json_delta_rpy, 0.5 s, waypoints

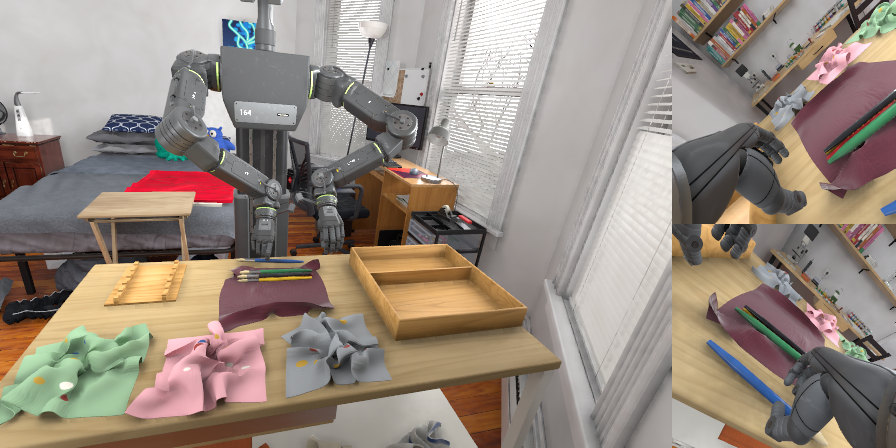R 362 -5 17, 1 0 -100, 99 -15 1, 13, tips 15 21 90, 14 57 91, 5 37 63, -8 34 55, -18 33 50. L 428 153 79, 17 0 -99, -99 0 -17, 44, tips 13 -11 105, 18 -67 105, 3 -68 105, -11 -68 102, -23 -70 91. Base. Camera 1273 -71 499, -89 26 -37, 25 96 8

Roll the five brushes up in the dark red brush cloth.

{"right": {"position": {"x": -1.4, "y": -0.7, "z": -22.5}, "rotation": {"roll": 0.0, "pitch": -0.1, "yaw": 0.0}, "thumb": {"thumb_x": 0.1, "thumb_y": -0.1, "thumb_z": 0.0}, "index": {"index_x": 0.0, "index_y": 0.1, "index_z": 0.0}, "middle": {"middle_x": 0.0, "middle_y": 0.0, "middle_z": 0.1}, "ring": {"ring_x": 0.0, "ring_y": 0.1, "ring_z": -0.1}, "little": {"little_x": 0.6, "little_y": 0.1, "little_z": 0.6}}, "left": {"thumb": {"thumb_x": 0.1, "thumb_y": 0.0, "thumb_z": 0.0}, "index": {"index_x": 0.0, "index_y": -0.2, "index_z": 0.0}, "middle": {"middle_x": 0.0, "middle_y": -0.1, "middle_z": 0.0}, "ring": {"ring_x": 0.0, "ring_y": -0.2, "ring_z": 0.0}, "little": {"little_x": 0.1, "little_y": -0.2, "little_z": 0.0}}, "base": {"forward": -0.1, "left": 0.0, "turn_left": 0.0}}
